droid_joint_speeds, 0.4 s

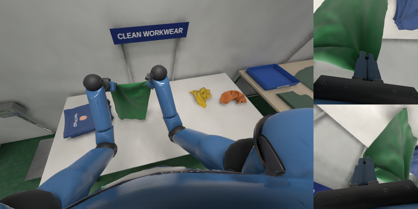R joints -15 28 114 -3 -105 -42, 624 -86 1239, 58 10 -81, -68 60 -41, 4. L joints -5 26 116 3 -106 -5, 626 152 1239, 58 -11 -80, 21 98 2, 6. Torso joints 836. Base. Head -12 55. Camera 102 -15 1751, 56 -12 -82, -21 -98 0

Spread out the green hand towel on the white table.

[0.12, 0.42, -0.75, 0.06, 0.29, -0.07, 1.00, 0.02, 0.44, -0.78, 0.02, 0.29, -0.11, 0.95, 0.000, 0.000, 0.000, 0.000, 0.00, 0.00]
